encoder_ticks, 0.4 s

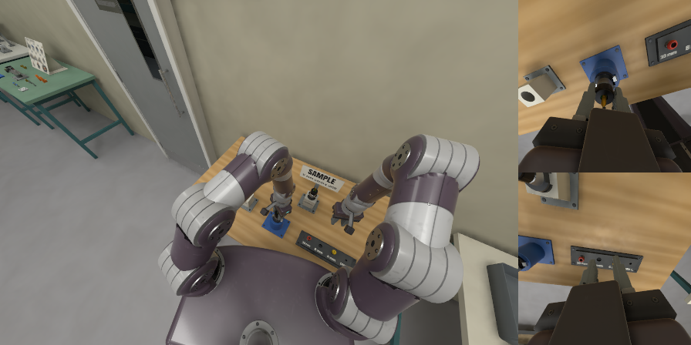R joints 14 21 32 114 0 13 -13, 355 -261 171, 0 0 -100, 0 -100 0, 30. L joints -34 32 33 97 0 18 -18, 358 -9 136, -1 0 -100, -79 -61 0, 33. Torso joints 863. Base. Camera 16 13 881, 59 12 -79, 19 -98 0
2202,2292,2408,3344,2046,2193,1895,30,1666,2408,2426,3155,2046,2254,1840,33,863,0,0,2048

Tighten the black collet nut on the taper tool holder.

2202,2292,2408,3344,2046,2193,1895,30,1667,2410,2428,3152,2057,2256,1236,0,863,0,0,2048
